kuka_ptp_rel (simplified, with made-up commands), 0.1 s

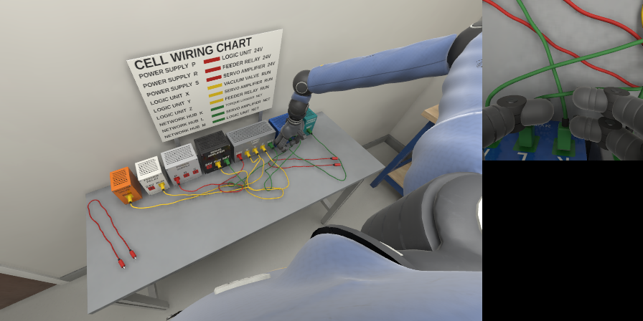R joints 95 67 -123 104 -61 -10 34, 650 -559 58, 6 -6 -100, 0 100 -6, 15, tips 0 -20 159, 15 18 160, -15 18 160. Torso joints 839. Base. Head -26 52. Camera 125 -41 828, 56 -27 -79, -44 -90 0

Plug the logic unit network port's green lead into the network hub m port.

PTP_REL {A1 -0.29, A2 -0.15, A3 0.00, A4 -0.18, A5 0.25, A6 -0.07, A7 -0.03}
GRIP(15.3)
